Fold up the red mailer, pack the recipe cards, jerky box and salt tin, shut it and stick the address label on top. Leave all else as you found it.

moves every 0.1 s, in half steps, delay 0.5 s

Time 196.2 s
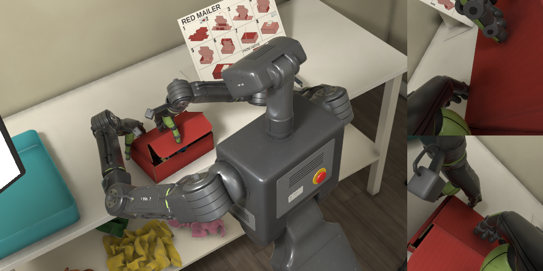C544 R443811577506599492440511579066t515509626i521590626m504591625r487593621l473593608e520786595 L411836589500600500459500409096t515509624i521397625m504396625r487396622l473401605e419797498

R499512504527500521500t500501500i500499500m500499500r500502500l500502500 Li501502501
R499512504530500523500t500500501i500504501m500504500r500510500l501507500
R498510506528500519500t500498501i500507501m500508500r500512500l501509499 Li502503501
R497508508523502516500t500503500i500501500m500501500r500503500l500502499 L503498499
R496510509518502512500t501504500r500499500
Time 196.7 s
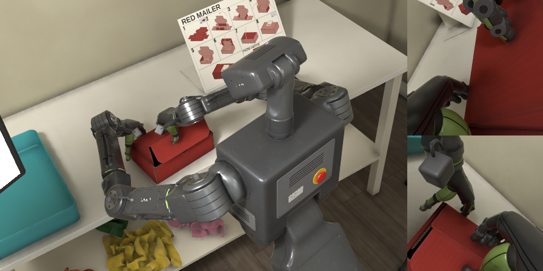C544 R443814578489598514440482578037t516525624i521576625m504578624r488579621l472581609e523784598 L411836589500600500459500409096t515509624i520396625m504396625r487396622l473401605e418797497

R498512511513502509500m500495500r500494500l499497500 Li503502501
R500512507512502508500t501507500r500493500l499495500
R504514501512502508500t501509499r500492500
R505514496510500510500t501510499m500499500l500497500 Li503501500
R505514496509500508500t501510499i500499500m500499500r500497500l500499500
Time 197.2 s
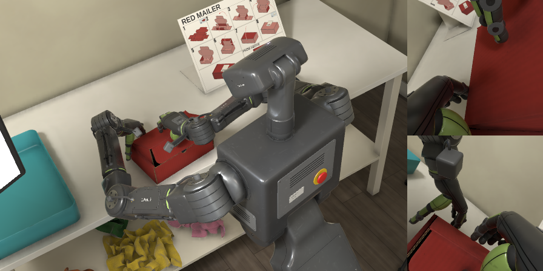C544 R442815579473590534445456571046t515518625i521579626m504581624r487588622l473589609e524787598 L411835589500600500459500409096t515509624i520397625m504396625r487396622l473401605e419797498

R504514501508502506500t502510499m500499500e499504497
R504514501507502505500t502510499i500499500m500498500r500499500l500498500
R503514499505500503500i500499500m500499500r500499500
R502514501503500502500t501508499i500499500m500499500r500498500
R502510501t502507499i500499500r500499500 Li504499499
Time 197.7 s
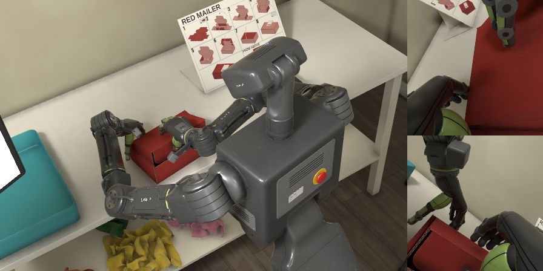C544 R442819578467585541448447567041t515522625i521578626m504578624r488579622l472583609e525790597 L411835589500600500460500409096t515509624i520398625m504396625r487396622l473401605e419797498

R502506501
R501504503500502500500t501505499m500499500 Li504498499
Rt501504499i500499500
Li503497498
Rm500498500 Li503496498
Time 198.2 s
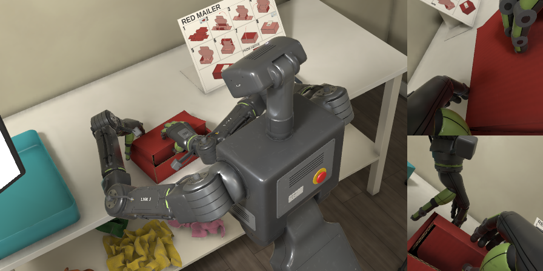C544 R443822577465583544449444565034t516528624i521577626m504576624r488577622l472582609e525791596 L411835589500600500460500409096t515509624i521399626m504396625r487396622l473401605e419797498

Rt501504500i500499500 Li503496498
Li503495498
Ri500498500 Li503495498
Rt502504499 Li503495497
Li503495497
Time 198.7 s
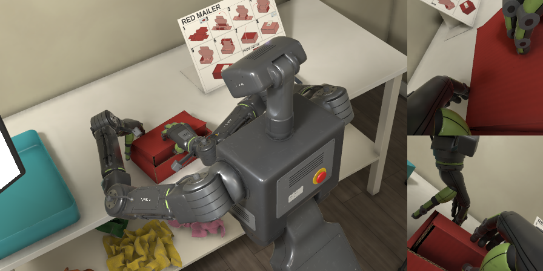C544 R443823577466583544449444566034t515527624i521577626m504576624r488578622l472582609e525791595 L411835589500600500460500409096t515509624i521398625m504396625r487396622l473401605e419797497

Li503495497
Rm500498499 Li503495497
Li503495497
Li503495497
Li503495497
Li503495497
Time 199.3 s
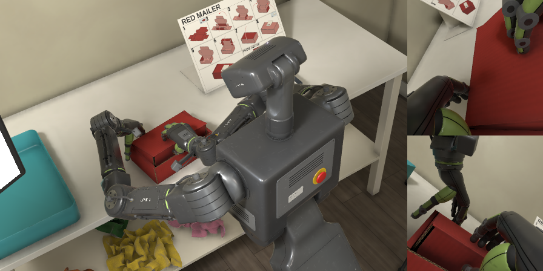C544 R443823577466583544449444566035t516526624i521576626m504576624r488578622l472582609e525791596 L411836589500600500459500409096t515509624i521394624m504396625r487396622l472400605e418797497

Rt501504499m500498500
hold
Ri500499500
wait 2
R506500499493496495500t501501500i500503499m500501500r500502500l500502500 Li502495497
R511500495487492491500i500504499m500502500r500503500l500503500 Li502495497
R512498493483494486500t501498501i500506500m500504500r500505500l500504500
R512498493480498484500t501499500r500503500
R512498493478500483500t500495500i500506500m500504500r500505500l501503500e503490507 Li502496498
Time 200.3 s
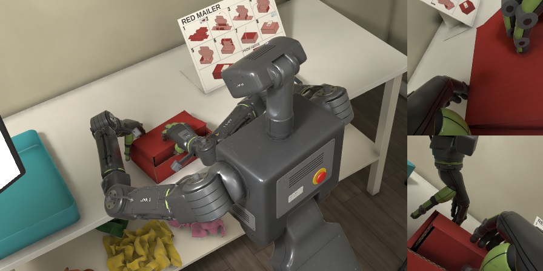C544 R443823577466583544449444566035t515525624i521576626m504575624r488578622l472582609e525791596 L411836589500600500459500409096t515509624i521394624m504396625r487396622l472400605e418797497

R512500493478500483500t499497500i500502500m501500500r500502500l500502500 L504494498
R513502495483500486500t499487500i500506500m500504500r500505500l500504500 L495478497
R517508492488500489500t499490500i500501500m500501500r500502500l500501500 L485458494t500493501i499502500m500506500r500506500l500506503
R520514492492502494500t499487500i500504500m500505500r500505500l501501500 L479446488502498501500t500487501i498512501m500512500r500512500l500512504
R520518492495502497500m500504501r500504500 L476446479500494500500t500488500i498513501m500512500r500512500l500511504
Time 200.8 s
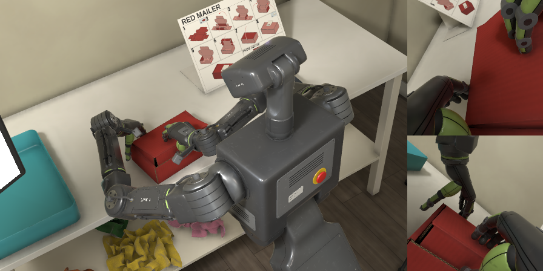C544 R446823575475593529441462571047t517522625i521584625m504584624r488583622l472587609e527790598 L411836589500600500459500409096t515509624i523393624m504396625r487396622l472400605e419797497

R520522492497500498500t500493500i500504500m500504501r500505500l500502500 L472446456500486500500t500491500i499511500m500512500r500512500l500510502
R517524492l500502500 L465442435500480500500t500491499i500510499m500512500r500512500l500512500
R513522495l499503499 L464444422500476500500t500488500i500511500m500512500r500512500
R506518499i500499500m499498500 L463444419500474500500t500489500i500512500m500511500r500510500l500503499
Ri500499500m499496500 L465448423498476499500t500497500i500511500m500505500r500505500l500501500
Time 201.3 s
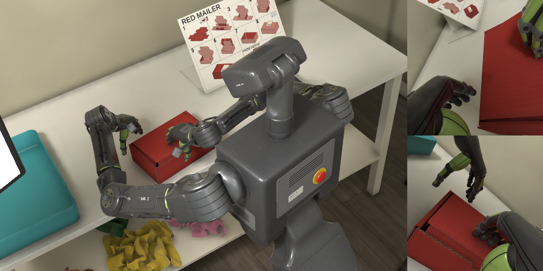C544 R450826573484597519438475575069t515506625i521590625m505592625r487589622l473590609e529791598 L407826586500600500460500408076t515498625i521405626m504407625r487407622l473411609e415793496

Rm499495501 L468452433498478499500t500498500i500505500m500504500r500503500
Rm499494501 L476462447498482499500t500497500i500503500
R503506502t500504500i500493500m500492501r500494500l500494501 L483472462500488500500t500492499i500503500m500503500
R509480508496498495500t500510500i500487500m500487501r500488500l500487501e504482512 L492484480t500497500i500501500m500501500
R515452520496492495500i500487500r500488500e515466525
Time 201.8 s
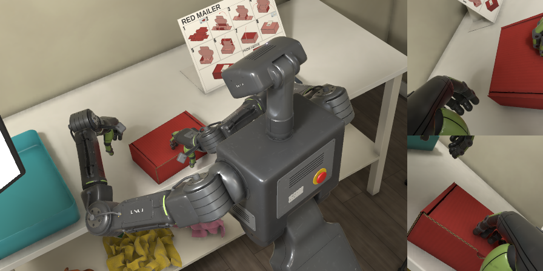C544 R452830572483597520438474574077t515503625i521592625m504597625r487592622l473592608e531793598 L397811566500600500481500402046t515484625i521422625m504424625r487424622l473422609e408791477

R533440551495480497500t500509499i500488500m500488500r500489500l500494499e564450548 Lm500499500
R551446581495466494500t500509500i500495500m500489500r500495500e616440560 Lt500501500
R561452595495460494500t500502500i500496500m500495500r500496500l500498500e641434552
R562456598495460494500t500503500m500496500e642434534
R561456599494460491500t500503500i500498500r500499500e631434517
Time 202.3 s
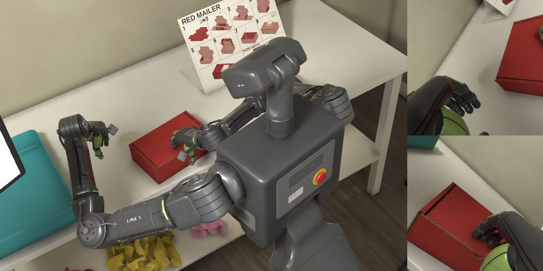C544 R454826574485597518436476573057t515510625i521581625m504585626r487581622l473579610e533790601 L393805557500600500491500400039t515480624i521426625m504427625r487425622l473423609e406789469

R559456598494460491500t500513498i500493499m500496499e619438503
R557458594495460494500t500505500i500498500m500498500e594446494
R552460587496464495500t500498500i500502500m500501500
R542466570497470498500m500501500
R531474550497478498500
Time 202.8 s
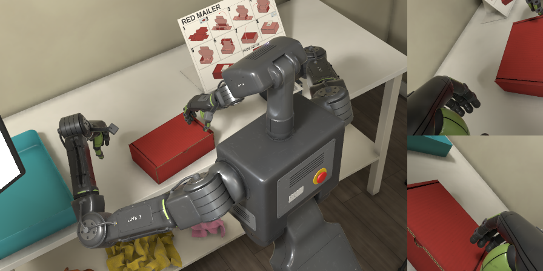C544 R468814598487599509413485547042t515518625i521574625m504575625r487575622l473577610e567773612 L393805558500600500491500400040t515481624i521425625m504426625r487425622l473423609e406789469

R518486524499488497500
R507496505
hold
R499498497500500500500
hold
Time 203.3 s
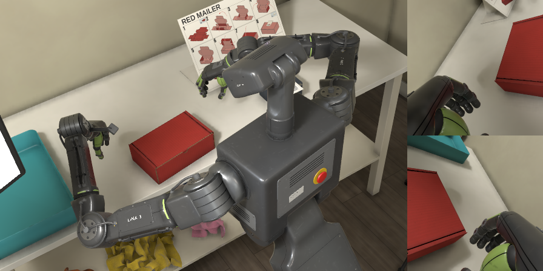C544 R480804620490600501402490520039t515520624i521574625m504574625r487575622l473577610e584763611 L393805558500600500491500400040t515481624i521425625m504426625r487425622l473423609e406789469

R501498498
hold
hold
R502500497 L499498497
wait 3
R532502500506510509500
